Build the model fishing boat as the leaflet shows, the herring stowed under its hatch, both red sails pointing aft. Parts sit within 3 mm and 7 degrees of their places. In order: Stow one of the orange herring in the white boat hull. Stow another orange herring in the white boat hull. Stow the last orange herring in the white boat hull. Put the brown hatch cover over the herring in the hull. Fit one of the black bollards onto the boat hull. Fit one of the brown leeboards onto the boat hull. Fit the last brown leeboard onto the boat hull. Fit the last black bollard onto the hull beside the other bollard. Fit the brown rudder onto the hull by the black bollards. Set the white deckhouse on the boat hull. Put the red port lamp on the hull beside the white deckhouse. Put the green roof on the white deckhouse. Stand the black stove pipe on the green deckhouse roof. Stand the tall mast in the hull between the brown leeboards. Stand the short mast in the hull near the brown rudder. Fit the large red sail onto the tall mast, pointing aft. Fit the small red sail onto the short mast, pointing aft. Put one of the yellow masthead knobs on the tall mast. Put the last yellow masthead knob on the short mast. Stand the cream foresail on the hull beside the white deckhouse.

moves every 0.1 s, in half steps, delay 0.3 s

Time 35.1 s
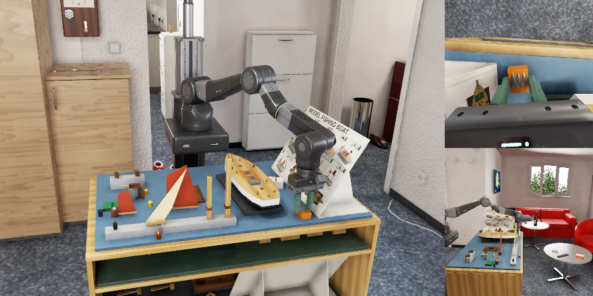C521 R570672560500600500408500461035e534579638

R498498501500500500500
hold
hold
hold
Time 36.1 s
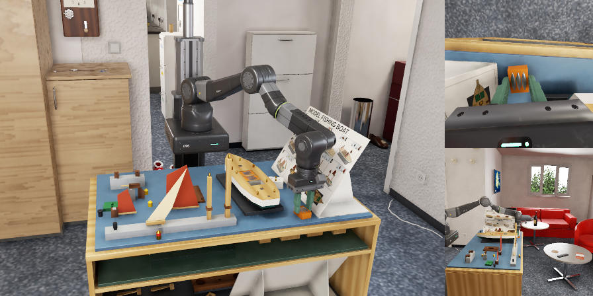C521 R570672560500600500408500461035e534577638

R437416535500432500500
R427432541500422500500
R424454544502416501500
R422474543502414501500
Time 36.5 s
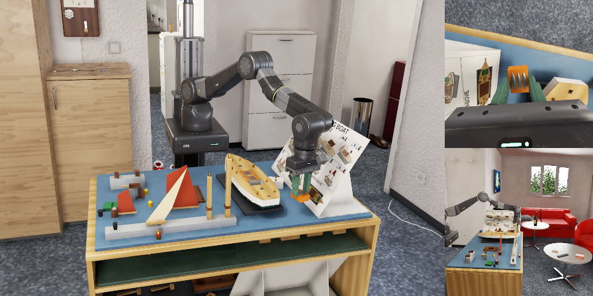C521 R565655563500600500418500443035e530563642

R422486543500416500500
R429496543499420502500
R434504538499428502500
R449518530500442500500
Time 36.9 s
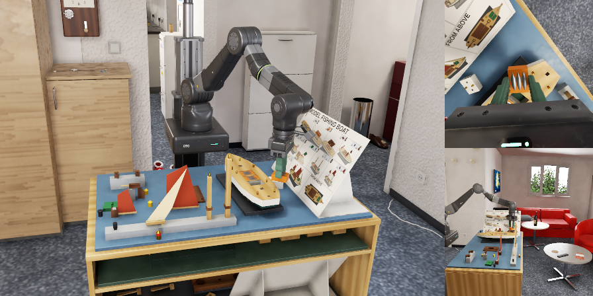C521 R549644572501600500467500405035e519544649

R461526521500458500500
R478530511500476500500
R495526505
R499516502
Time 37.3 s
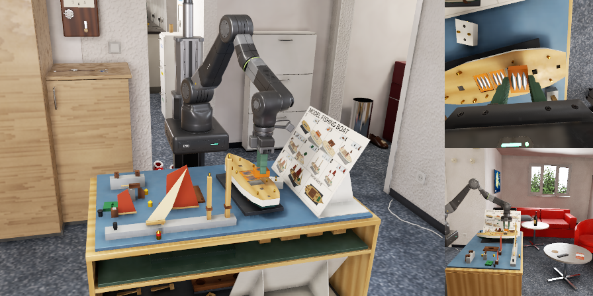C521 R536645579500600500517500401035e512535654

R499502502
hold
hold
hold
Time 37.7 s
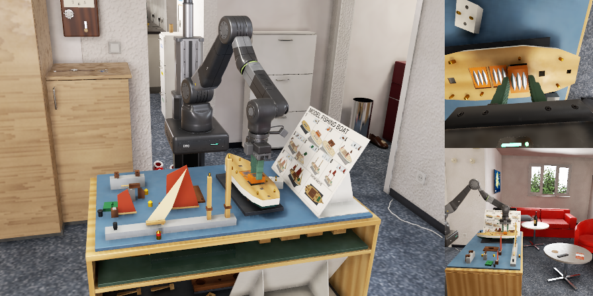C521 R532651581500600500532500405035e512536652

R499502502502500501500
R499504502
R500506500
R499508502
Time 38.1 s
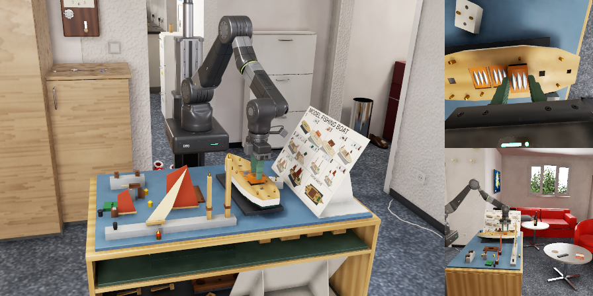C521 R532651581500600500531500405035e512536652

R498510501
R498510501
R499508502
R499508502
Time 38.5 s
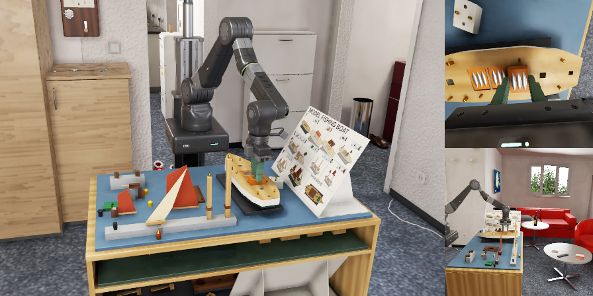C521 R533653581500600501531501405035e513537651

R499508502
R498508501
hold
hold
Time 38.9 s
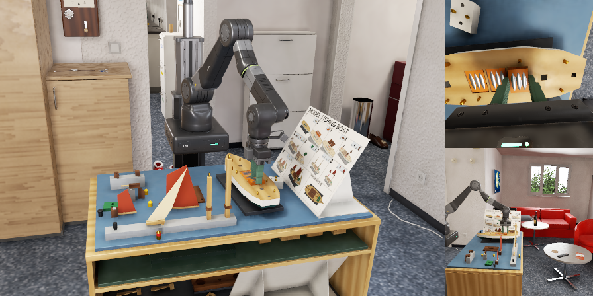C521 R533655581500600501531501405035e513538651

hold
R499498502500500500511
hold
hold
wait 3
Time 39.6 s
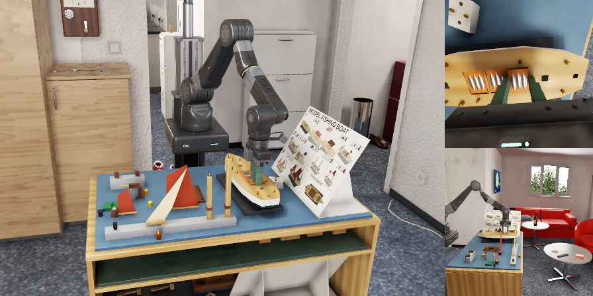C521 R532657581500600501531501405035e513539650

R498492501500502500486
R496478501
R480470505500514500500
R456472509500534500500
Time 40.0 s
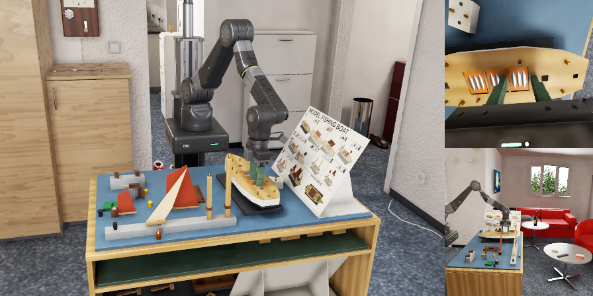C521 R532657581500600501531501405046e513539650

R430480514500554500500
R410490518498570499500
R400500519500580500500
R397506520500584500500
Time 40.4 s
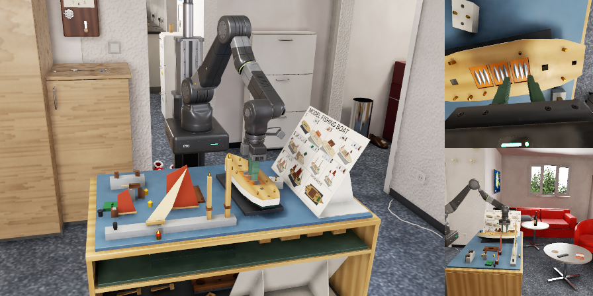C521 R528652582500600501518501402032e510535652

R395512520499584502500
R395518522499584502500
R397522520500582500500
R404528520500578500500
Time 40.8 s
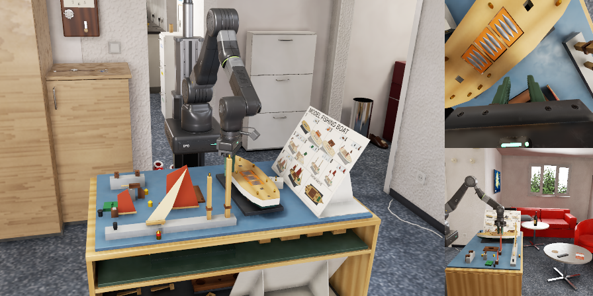C521 R507651586501600500460501408032e499530654

R417534517499568502500
R434538514499552502500
R458538510500534500500
R482534506
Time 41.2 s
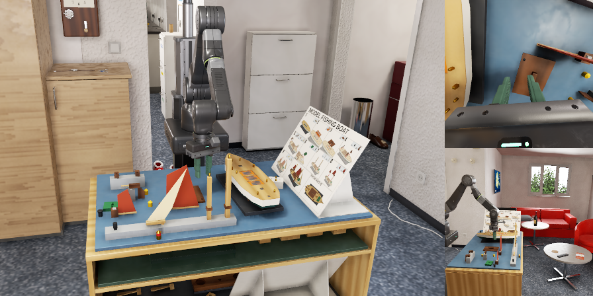C521 R484657590501600500413501450032e488529652

R497520503499502502500
R501508502499500502500
hold
hold
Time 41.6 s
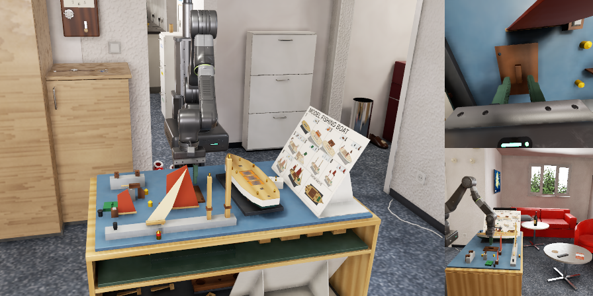C521 R474665592501600500403501475032e483532647

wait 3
R502498501
hold
R501498502
hold
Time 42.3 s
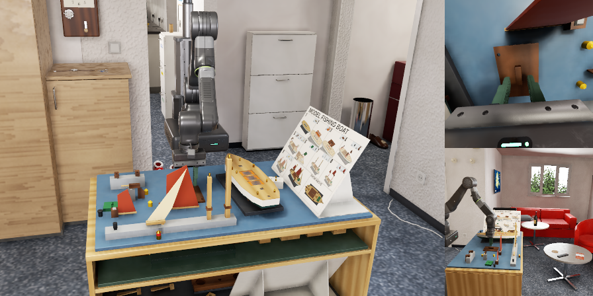C521 R474666592500600500403500475032e484533646

hold
R499516504
R499534504
R499538502
R499530502
R499514502
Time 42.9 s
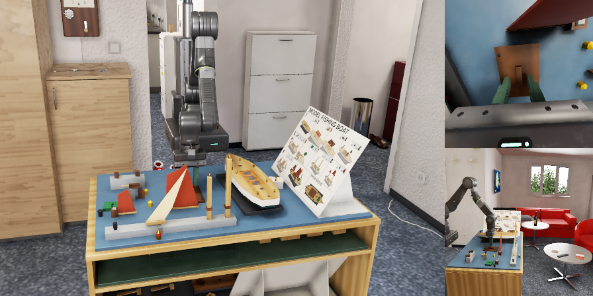C521 R474668592500600500403500475032e484534646

hold
hold
R501498502500500500468
hold
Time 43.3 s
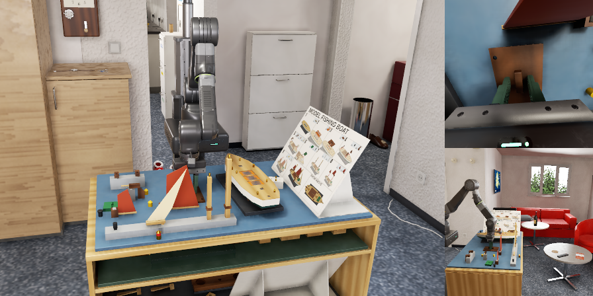C521 R474674592500600500403500475032e484538642

hold
hold
R499500502
hold
hold
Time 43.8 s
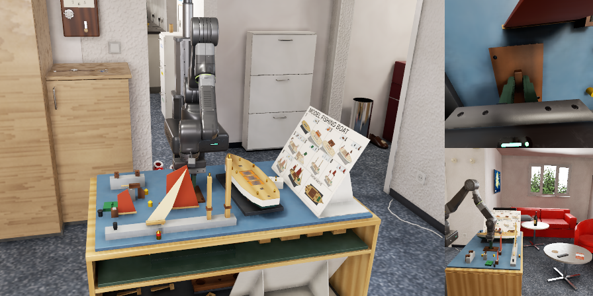C521 R474674592500600500403500475015e484538642

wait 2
R499484502
R504466501
R518446501
R537432500
R564426500500498500500
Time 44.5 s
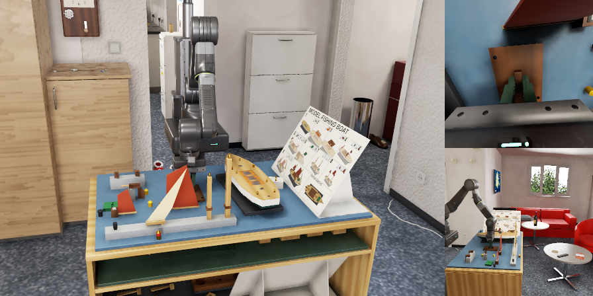C521 R474672592500600500403500476013e484537643

R587426500500496500500
R599434500500496500500
R606444499501496498500
R610454500501496498500
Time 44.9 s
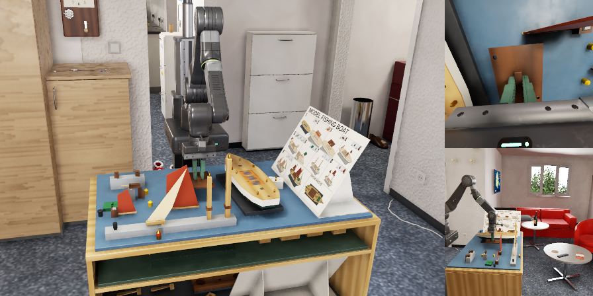C521 R485657592500600500403500474013e488529651

R612464501500496500500
R606478499500496500500
R593492500501496498500
R568512500501496498500
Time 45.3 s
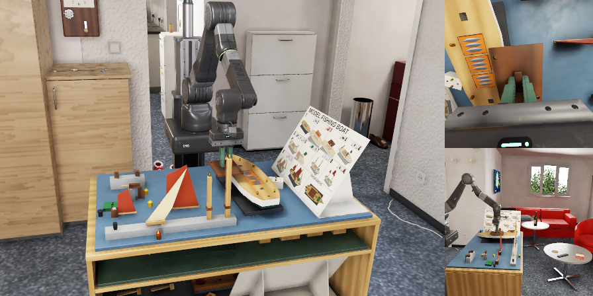C521 R509646592500600500404500472013e498525659

R545528502
R522530502
R504526501
R498514501
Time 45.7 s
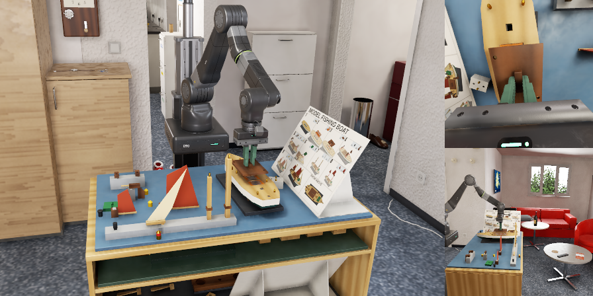C521 R528646591500600500405500469013e508527660

hold
hold
R498498501
hold
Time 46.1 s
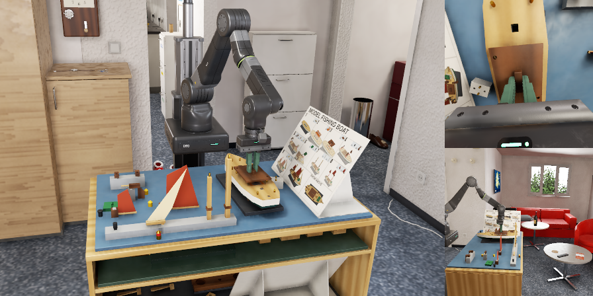C521 R529651591500600500405500469013e510530658

hold
R498498501
hold
R498498501
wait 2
R498500501
R498502501
R498504501501500498500
R499506502
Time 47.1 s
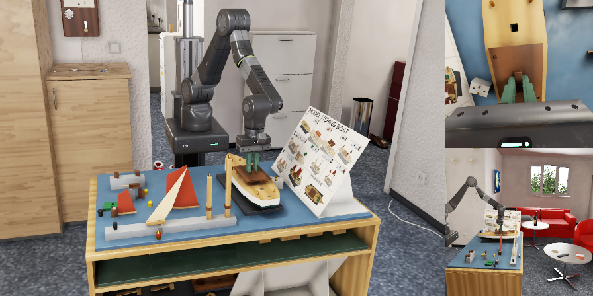C521 R529651591500600500405500469013e510530658

R499508502
R499510502
R498508501
R498508501
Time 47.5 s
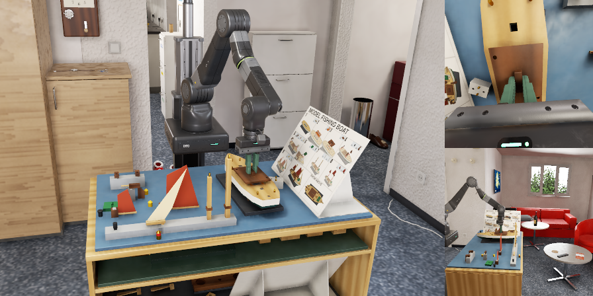C521 R529652591501600500405501469013e510531657

R499506502
hold
R499502502
hold
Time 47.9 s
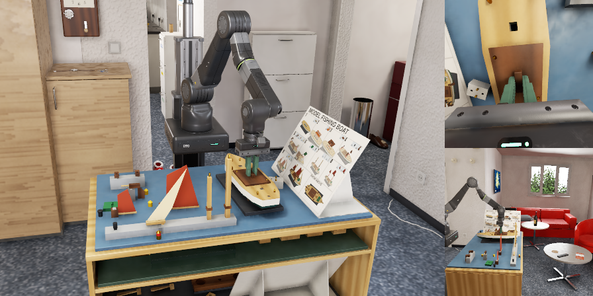C521 R529655591501600500405501469013e511532656

hold
R498502501500500500511
hold
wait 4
R499490502
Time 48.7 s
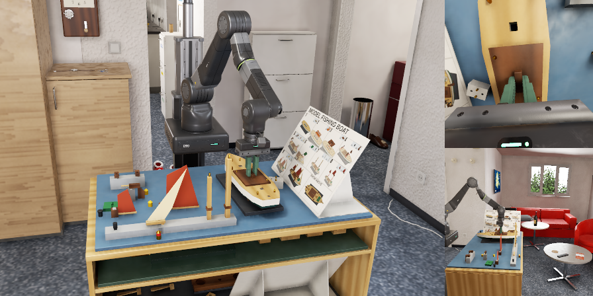C521 R529655591500600500405500469019e511532656

R499474502
R493464502500500500512
R480464505
R456470511
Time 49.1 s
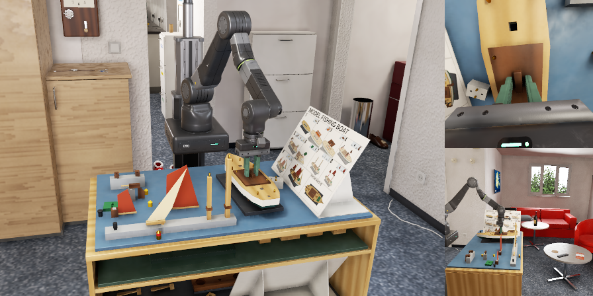C521 R529655591500600500405500469024e511532656

R427476516
R404484518500502500500
R388490516
R379494511
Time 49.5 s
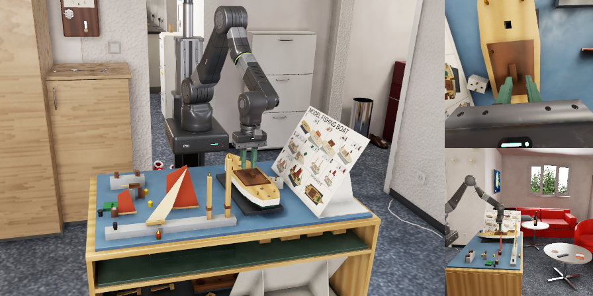C521 R526648592500600500405500469024e507527660

R376500506500502500500
R378502499
R378504492
R379506487499502502500
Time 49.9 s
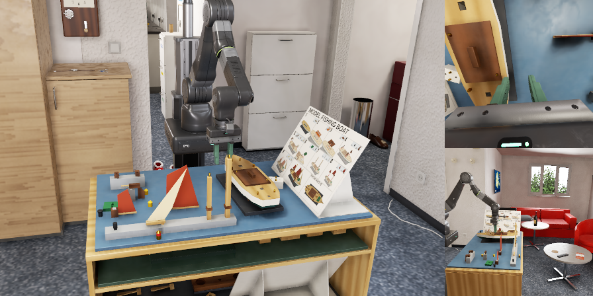C521 R500645595501600500405501470036e494522662

R381510481
R381510473499502502500
R384510463
R388514456499502502500
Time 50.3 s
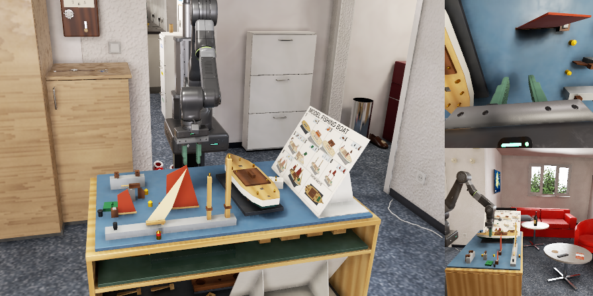C521 R473646594501600500404501471036e481522659

R391516450
R395516445499502502500
R398518440
R403520435
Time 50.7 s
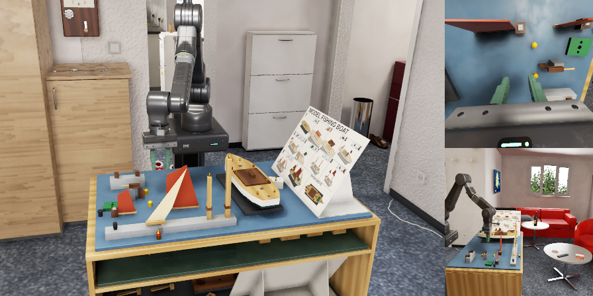C521 R447649585501600500404501472036e468528651

R407522430499502502500
R413524429
R425526432
R439528440498502499500
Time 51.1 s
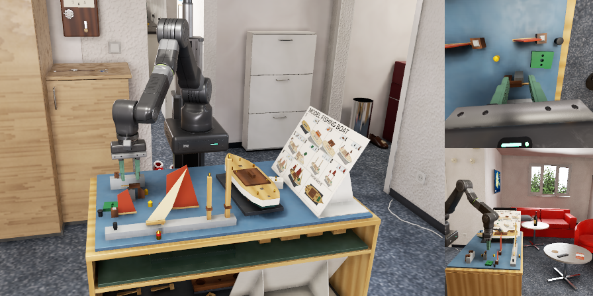C521 R424653572500600500404501473036e456541640

R457530453
R474530472
R490528489
R499518498
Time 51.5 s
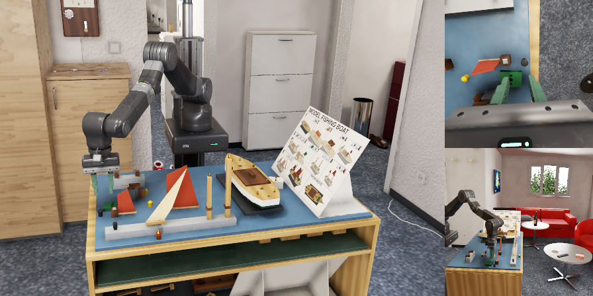C521 R406660556501600501403501475036e446561630

R502506501
hold
hold
hold
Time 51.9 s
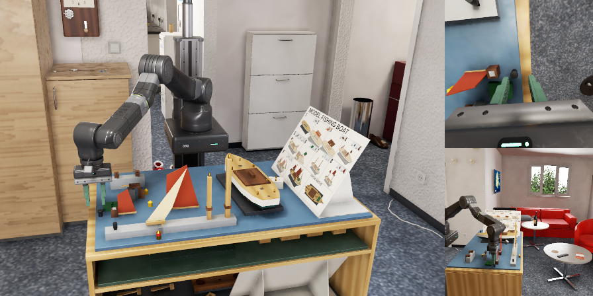C521 R403666552501600500403501475036e443569627

hold
hold
R505496503
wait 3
R501486502
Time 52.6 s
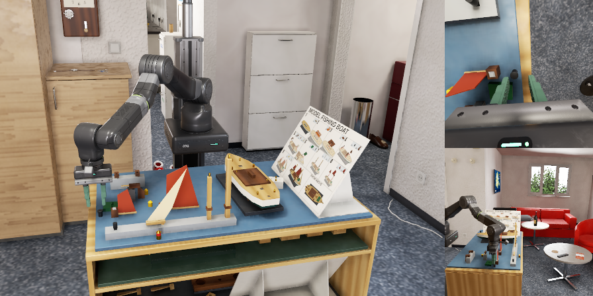C521 R403666552500600500403500475036e444569627

R503474503
R509480505
R515498504
R512512503
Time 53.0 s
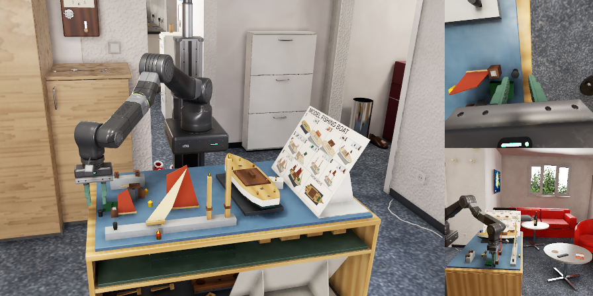C521 R403665552500600500403500475036e444568627

R504518501
R501514502
hold
hold
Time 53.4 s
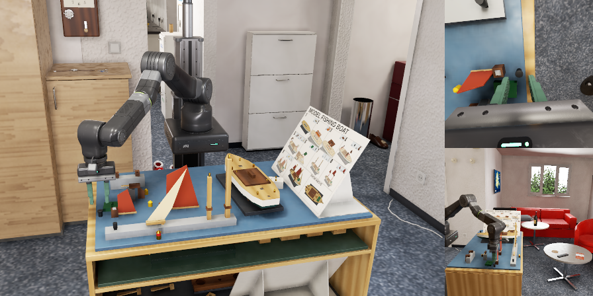C521 R405664553500600500403500475036e445567627

hold
R500516500
R500534500
R501538502
R501528502499500502500
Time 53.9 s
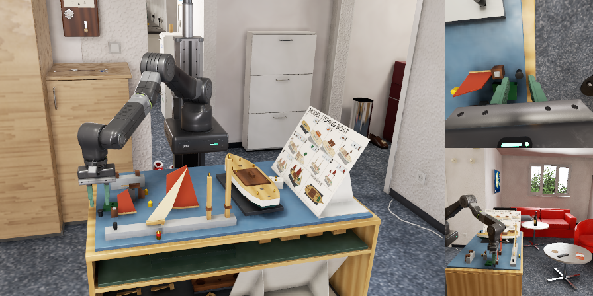C521 R405666553500600500403500475036e445568627

R501514502
hold
hold
R501498502500500500464
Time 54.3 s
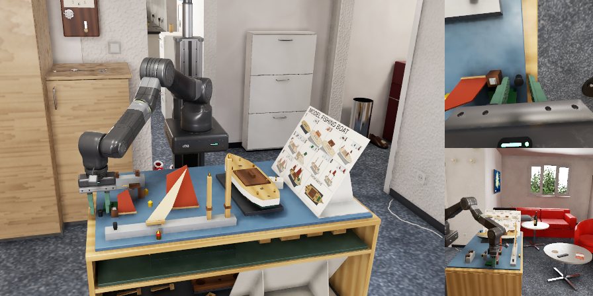C521 R405674553500600500403500475036e444572625

hold
hold
hold
hold
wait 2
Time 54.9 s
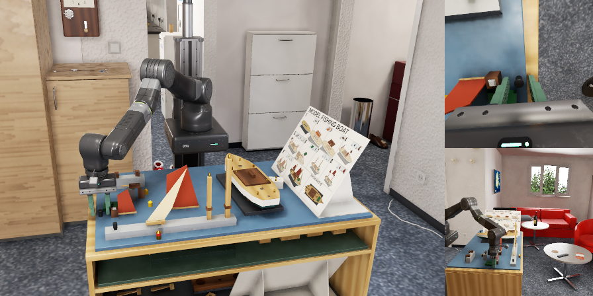C521 R405674553500600500403500475028e444572625

hold
R502480501
R502460501
R501440502
R501428502
R514432504
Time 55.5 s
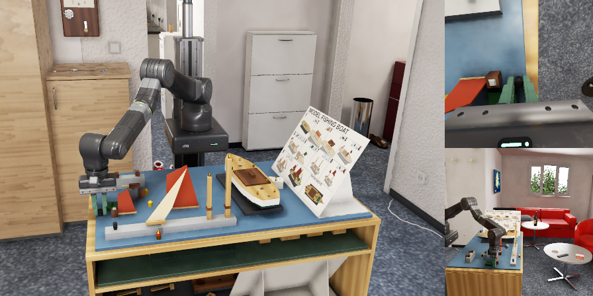C521 R405673552500600500403500475016e445572625

R530442504
R561446504
R587448507500498500500
R608450508
